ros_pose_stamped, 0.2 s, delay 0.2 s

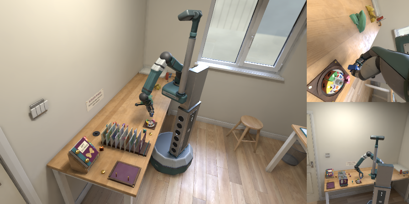R 79 386 88, -37 -4 -93, 42 -90 -13, 9, tips 15 34 124, 21 59 125, 4 58 125. Base. Camera -641 1326 967, 51 -67 -53, -76 -65 9
pose: {position: {x: 0.0789, y: 0.3857, z: 0.0884}, orientation: {x: -0.956, y: -0.225, z: 0.187, w: 0.024}}
gripper: {position: 0.0093}
thumb: {thumb_x: 0.0153, thumb_y: 0.0341, thumb_z: 0.1238}
index: {index_x: 0.0214, index_y: 0.0591, index_z: 0.1249}
middle: {middle_x: 0.0036, middle_y: 0.0578, middle_z: 0.1254}
base: {forward: 0.0000, left: 0.0000, turn_left: 0.000}

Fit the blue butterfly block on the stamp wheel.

pose: {position: {x: 0.0653, y: 0.3904, z: 0.0855}, orientation: {x: -0.959, y: -0.223, z: 0.177, w: 0.009}}
gripper: {position: 0.0000}
thumb: {thumb_x: 0.0165, thumb_y: 0.0435, thumb_z: 0.1207}
index: {index_x: 0.0209, index_y: 0.0523, index_z: 0.1225}
middle: {middle_x: 0.0039, middle_y: 0.0536, middle_z: 0.1236}
